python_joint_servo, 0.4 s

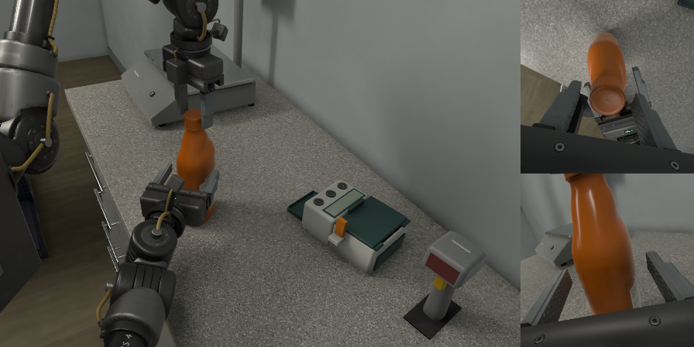R joints 71 -23 -99 85 7 -14 -107, 296 426 135, -8 100 0, 100 8 0, 86. L joints 12 139 4 128 -67 48 -163, 294 458 251, 0 0 -100, 88 -47 0, 59. Torso joints 686. Camera 580 -203 668, -18 77 -61, 96 27 5
right.servo_j([1.244, -0.404, -1.720, 1.483, 0.116, -0.241, -1.875])
right.gripper.move(0.086)
left.servo_j([0.210, 2.431, 0.068, 2.239, -1.169, 0.829, -2.844])
left.gripper.move(0.059)
torso.move(0.686)

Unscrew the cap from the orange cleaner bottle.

right.servo_j([1.237, -0.411, -1.715, 1.470, 0.109, -0.237, -1.880])
left.servo_j([0.210, 2.418, 0.062, 2.250, -1.166, 0.811, -2.840])
